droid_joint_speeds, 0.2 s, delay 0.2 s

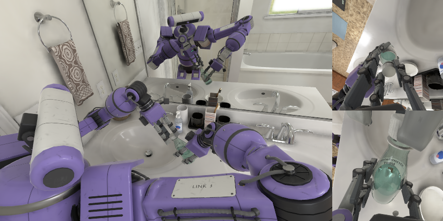R joints 70 117 -62 127 -45 40 108, 444 -264 104, 17 56 -81, 98 -20 7, 61. L joints 96 24 -38 111 -101 98 58, 437 -199 212, -3 -49 -87, 62 67 -40, 31. Torso joints 423. Camera -49 -397 748, 74 30 -60, 31 -95 -9

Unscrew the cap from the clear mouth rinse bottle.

[0.00, -0.01, 0.00, -0.01, 0.00, 0.00, 0.00, 0.62, 0.01, -0.11, 0.06, -0.07, -0.05, 0.08, 1.84, 1.00, 0.000]
